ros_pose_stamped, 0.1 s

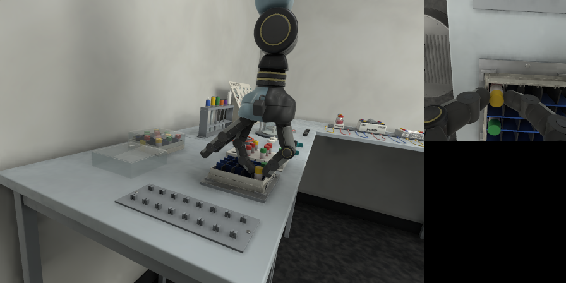R 464 102 67, -2 0 -100, 100 0 -2, 15, tips 0 -19 175, 30 126 155, 0 20 176, -30 127 155. Camera 352 608 235, 41 -88 -23, -89 -44 9
pose: {position: {x: 0.4641, y: 0.1022, z: 0.0668}, orientation: {x: -0.706, y: -0.708, z: 0.008, w: 0.005}}
gripper: {position: 0.0151}
thumb: {thumb_x: 0.0000, thumb_y: -0.0185, thumb_z: 0.1754}
index: {index_x: 0.0303, index_y: 0.1265, index_z: 0.1551}
middle: {middle_x: 0.0000, middle_y: 0.0199, middle_z: 0.1762}
ring: {ring_x: -0.0303, ring_y: 0.1268, ring_z: 0.1550}

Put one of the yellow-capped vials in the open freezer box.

pose: {position: {x: 0.4641, y: 0.1018, z: 0.0659}, orientation: {x: -0.706, y: -0.708, z: 0.008, w: 0.004}}
gripper: {position: 0.0001}
thumb: {thumb_x: 0.0000, thumb_y: -0.0154, thumb_z: 0.1743}
middle: {middle_x: 0.0000, middle_y: 0.0144, middle_z: 0.1742}
